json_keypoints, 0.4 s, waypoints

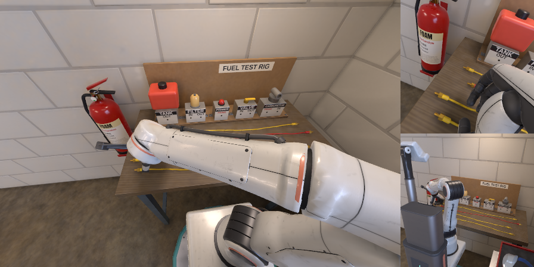R 350 317 918, -6 30 -95, 100 -5 -8, 14, tips 24 41 155, 24 92 157, 9 61 106, -14 57 94, -30 55 85. Base. Camera 19 146 1408, 68 -9 -73, -14 -99 0
{"arm": {"points": [357.9, 281.2, 1032.4, 333.2, 318.0, 919.6, 367.6, 316.3, 916.8], "thumb": [24.1, 40.7, 154.9], "index": [24.3, 91.5, 156.9], "middle": [8.6, 61.4, 105.5], "ring": [-13.6, 56.6, 94.1], "little": [-30.0, 55.3, 84.9]}, "base": [0.0, 0.0, 0.000]}

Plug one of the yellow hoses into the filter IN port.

{"arm": {"points": [358.0, 282.2, 1024.7, 334.3, 319.5, 912.1, 364.9, 318.1, 909.4], "thumb": [24.5, 42.8, 154.0], "index": [24.8, 88.0, 155.4], "middle": [8.6, 61.6, 104.6], "ring": [-13.6, 56.7, 94.0], "little": [-29.8, 55.3, 83.8]}, "base": [0.3, -0.7, 0.001]}
